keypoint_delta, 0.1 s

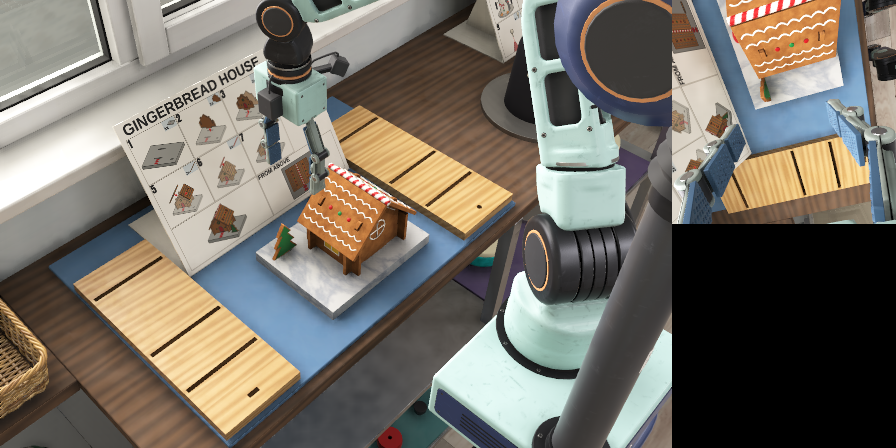R -63 791 912, 1 100 1, 71 0 -71, 90. Base. Camera 1052, 0 71 70, 100 0 0

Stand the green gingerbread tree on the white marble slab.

done
